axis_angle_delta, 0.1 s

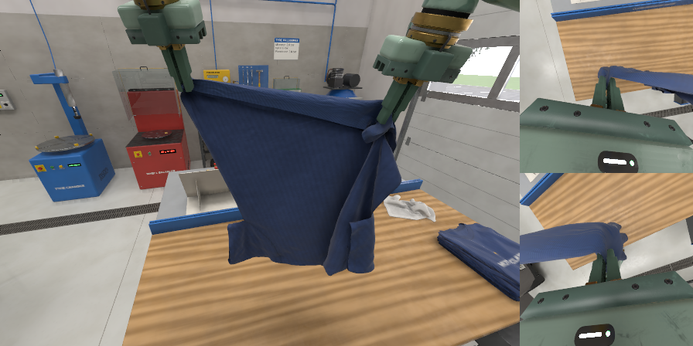R 516 -188 1548, 21 12 -97, 9 -99 -11, 5. L 516 194 1601, 35 -1 -94, -2 -100 0, 4. Base. Head 6 29. Camera 107 9 1640, 87 9 -48, 10 -100 0

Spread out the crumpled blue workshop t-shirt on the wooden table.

right position: 0.0 -0.1 0.0; rotation: -0.30 0.03 -0.95 0.3; gripper: 0.0
left position: -0.1 0.0 0.1; rotation: 0.38 -0.90 -0.22 0.1; gripper: 0.2
base: 0.4 1.1 -3.4
